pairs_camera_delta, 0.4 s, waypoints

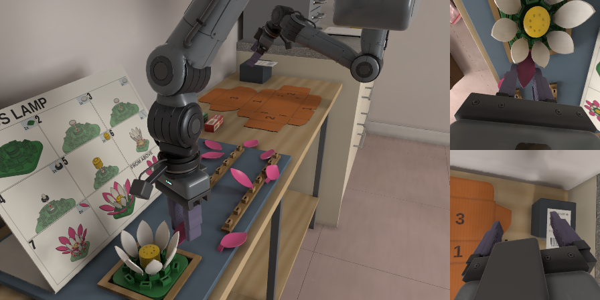R 114 -383 1567, -47 52 71, 19 -72 67, 94. L -70 139 698, 3 88 48, -69 -33 65, 30. Base. Camera 512, 0 -89 -46

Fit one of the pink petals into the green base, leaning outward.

R: position x=+0 y=+0 z=-1 | L: position x=+0 y=+5 z=+3 rotation rx=-0.1 ry=-0.2 rz=+0.0 grip=-2 | base forward=+0 left=+0 turn_left=+0.0
